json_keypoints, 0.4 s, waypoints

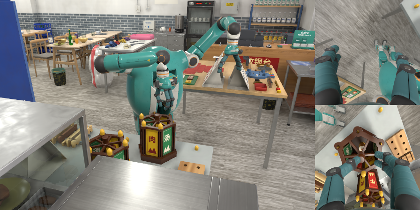R 488 -175 276, 6 2 -100, 96 28 6, 32, tips 0 -25 146, 12 24 147, -12 24 146. L 340 328 369, 0 0 -100, 0 -100 0, 126, tips 0 75 145, 12 -74 147, -12 -74 147. Base. Camera 1507 -656 756, -84 37 -39, 40 92 0
{"right": {"points": [481.5, -177.3, 395.4, 463.0, -182.4, 274.0, 513.3, -167.8, 277.1], "thumb": [0.0, -25.4, 145.8], "index": [11.5, 24.4, 146.7], "middle": [-11.5, 23.9, 146.5]}, "left": {"points": [340.7, 328.3, 489.5, 340.5, 255.4, 369.4, 340.4, 401.5, 369.6], "thumb": [0.0, 75.1, 145.4], "index": [11.5, -74.1, 146.5], "middle": [-11.5, -74.1, 146.5]}, "base": [0.0, 0.0, 0.000]}

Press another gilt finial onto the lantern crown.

{"right": {"points": [386.9, -249.7, 381.1, 365.8, -256.0, 260.3, 415.9, -241.4, 262.1], "thumb": [0.0, -25.3, 145.9], "index": [11.5, 24.3, 146.8], "middle": [-11.5, 23.8, 146.5]}, "left": {"points": [340.6, 327.9, 490.0, 340.3, 255.0, 369.8, 340.3, 401.1, 370.1]}, "base": [0.1, -0.2, 0.000]}
